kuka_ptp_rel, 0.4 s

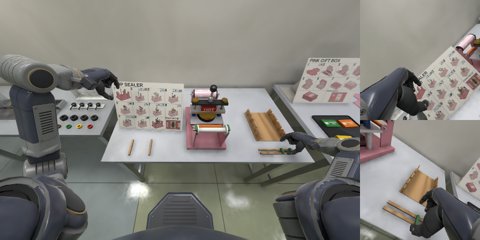R joints 89 41 -45 72 58 -80 -42, 391 -564 823, 0 12 -99, 100 -2 0, 39, tips 15 10 124, 15 84 126, 7 43 74, -10 40 66, -22 39 59. L joints 55 60 -36 112 56 -95 8, 500 270 1097, 25 -7 -97, -93 25 -26, 25, tips 15 -19 124, 15 -75 126, 6 -43 74, -10 -40 66, -21 -39 59. Torso joints 559. Base. Head 0 52. Camera 108 -1 1413, 61 0 -79, 0 -100 0

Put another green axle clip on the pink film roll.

R: PTP_REL {A1 -1.45, A2 3.24, A3 0.61, A4 -8.09, A5 2.43, A6 2.49, A7 -4.45}
R: GRIP(38.6)
